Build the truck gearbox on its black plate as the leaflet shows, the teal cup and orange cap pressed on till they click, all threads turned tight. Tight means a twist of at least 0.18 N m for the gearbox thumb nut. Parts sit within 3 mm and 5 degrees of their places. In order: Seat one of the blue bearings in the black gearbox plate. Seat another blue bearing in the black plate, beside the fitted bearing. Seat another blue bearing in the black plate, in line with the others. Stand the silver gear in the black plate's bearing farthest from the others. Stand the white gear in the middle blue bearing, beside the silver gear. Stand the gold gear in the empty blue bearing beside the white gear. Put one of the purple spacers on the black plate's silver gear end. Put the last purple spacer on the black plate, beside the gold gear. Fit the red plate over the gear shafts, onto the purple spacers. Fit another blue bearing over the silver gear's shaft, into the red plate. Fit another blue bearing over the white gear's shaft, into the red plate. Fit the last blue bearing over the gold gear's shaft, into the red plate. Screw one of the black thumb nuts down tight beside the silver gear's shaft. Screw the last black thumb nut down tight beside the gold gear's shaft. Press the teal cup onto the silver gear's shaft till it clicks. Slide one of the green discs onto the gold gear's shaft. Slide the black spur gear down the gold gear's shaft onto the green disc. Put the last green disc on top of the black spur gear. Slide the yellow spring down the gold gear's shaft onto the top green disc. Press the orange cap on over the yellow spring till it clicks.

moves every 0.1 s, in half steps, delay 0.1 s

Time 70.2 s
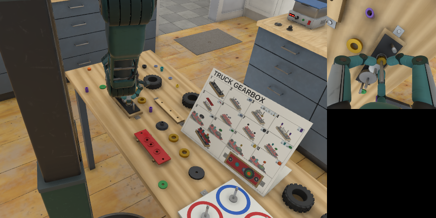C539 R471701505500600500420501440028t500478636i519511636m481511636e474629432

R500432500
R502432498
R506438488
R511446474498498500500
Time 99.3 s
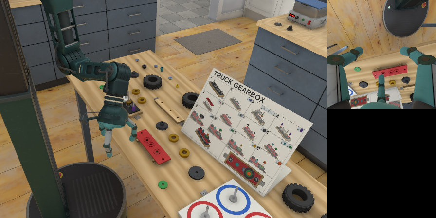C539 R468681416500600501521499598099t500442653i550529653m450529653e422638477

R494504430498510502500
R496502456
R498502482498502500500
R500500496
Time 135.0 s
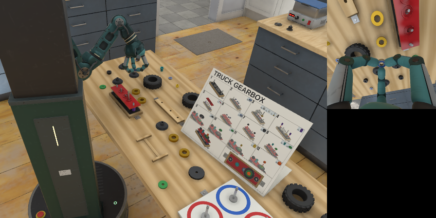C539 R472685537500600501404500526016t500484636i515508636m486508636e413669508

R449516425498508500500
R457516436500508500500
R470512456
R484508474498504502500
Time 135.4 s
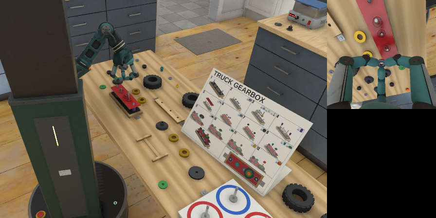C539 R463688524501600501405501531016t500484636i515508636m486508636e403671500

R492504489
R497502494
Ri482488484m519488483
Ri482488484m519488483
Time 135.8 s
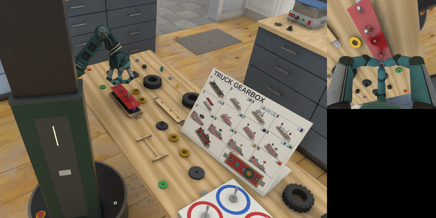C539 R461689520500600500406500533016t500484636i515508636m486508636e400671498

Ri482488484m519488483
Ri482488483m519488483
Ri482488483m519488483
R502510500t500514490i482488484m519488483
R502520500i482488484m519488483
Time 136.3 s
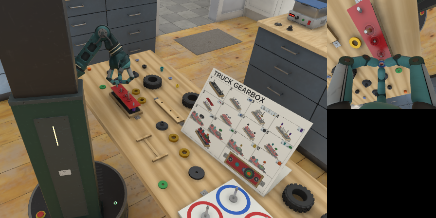C539 R461689520500600500406500533016t500484636i515508636m486508636e400671498

R500524498i482488484m519488483
R500524500i482488484m519488483
R502520500502500498500i482488483m519488483
R502516500i482488483m519488483
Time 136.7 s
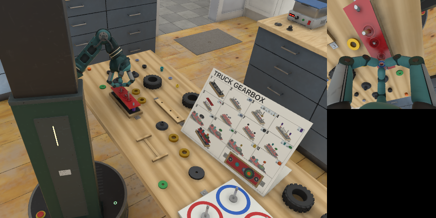C539 R461694520500600500406500533016t500484636i515508636m486508636e397671496

R500510500i482488484m519488483
R500508500i482488484m519488483
R500506500i482488484m519488483
R500508500i482488483m518488483
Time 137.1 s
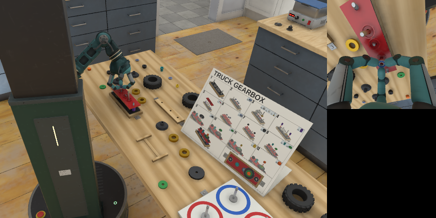C539 R461696520501600500406500533016t500484636i515508636m486508636e396671495

R500508500i482488483m518488483
R500508500i482488484m518488483
Ri482488484m518488483
Ri482487484m518488483
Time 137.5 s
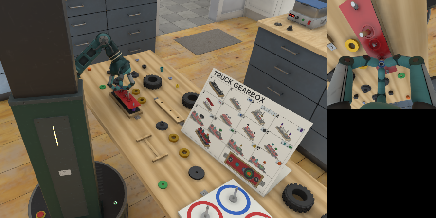C539 R461697520501600501406501533016t500484636i515508636m486508636e396671495

Ri482487484m518488484
Ri482487484m518488484
R498510500t500517488i479486480m521486480
R498514500t500519485i476485476m524485476
R498520500i476484475m524484475
R498526500498500502500i476484475m524484475
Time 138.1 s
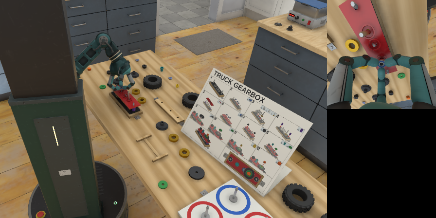C539 R461697520501600501406501533016t500484636i515508635m486508636e395671495

R498530500t500520483i475486476
R498534500
R498538500
R498540500
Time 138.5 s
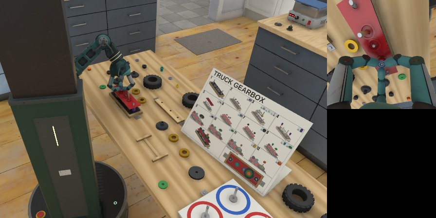C539 R461698520502600501406502533016t500484635i515509635m486508635e395671494

R498538500
R500534500
R500526500
R498518500
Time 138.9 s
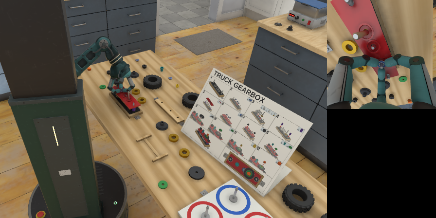C539 R461701520502600501406502533017t500484635i515509634m486508635e394671494

R498510500
R500504500
R500500500
R498500500
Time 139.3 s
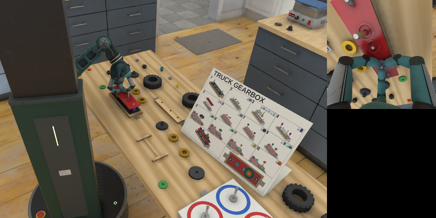C539 R461701520501600500406501533016t500484635i515509635m486508635e394671494

hold
R500500500
hold
Rt500515488i480488483m520488482
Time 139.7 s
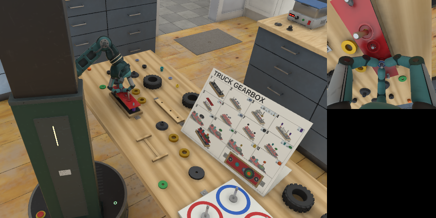C539 R461701520500600500406500533016t500484636i515508635m486508636e394671494

Rt500506496i492495495m508495495
R500502500t500499500i500500501m500500501
Rt500498500i501501500m499501500
R500500500t500497500i502501500m498501500
Rt500497500i503502500m497502500
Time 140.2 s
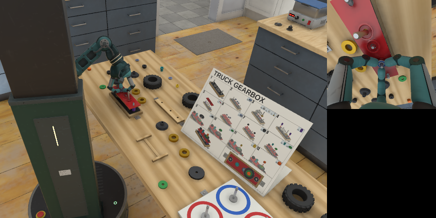C539 R461701520500600500406500533018t500482636i515509636m485508636e394671494

R500496500t500496500i504502500m496502500
R500484500m496502500
R500470500i502501501
R505454503
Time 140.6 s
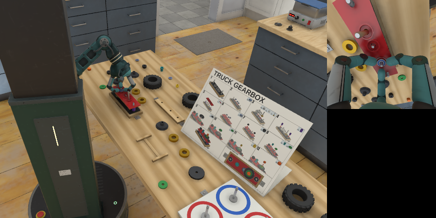C539 R461698520500600500406500533026t500479636i519511636m482511636e395671494

R510444509500496500500t500499501m499500501
R531448525500488500500
R552464546500480500500
R573482563500474502500
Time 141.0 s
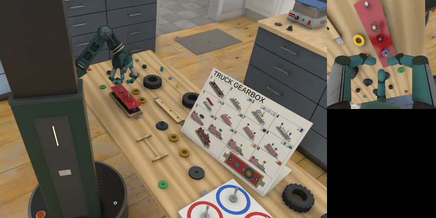C539 R465688524501600500404501528028t500478637i519511637m481511637e402671499

R583494571500472500500
R587502575500472500500
R588506577500472500500
R588512577502472500500
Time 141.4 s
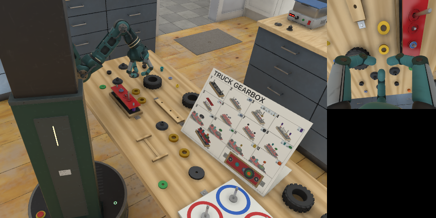C539 R482687538500600500400500508028t500478637i519511637m481511637e418668509

R585516575502474498500
R585520575502474498500
R585524575502476498500
R585530575502476498500
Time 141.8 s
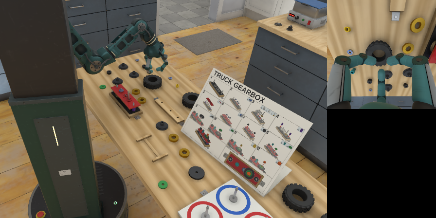C539 R502691556499600500401499488028t500478637i519511637m481511637e434659520

R583534573502478498500
R576540566502480498500
R564544556502482498500
R545538539502488498500
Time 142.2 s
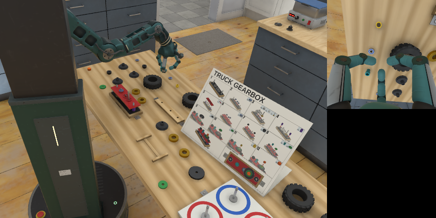C539 R518699569499600499404499473028t500478637i519511637m481511637e446648529

R526524524502492498500
R512512512
hold
R500502500
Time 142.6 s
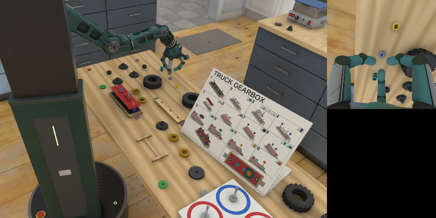C539 R522702572500600500405500470028t500478637i519511637m481511637e450644531

hold
R500502500
R500510498
R500520498
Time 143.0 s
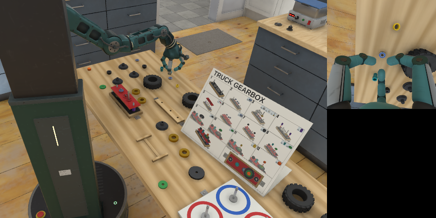C539 R522702572500600500405500470028t500478637i519511637m481511637e449644531

R497536496
R500544498
R500546498
R500536500502500500500
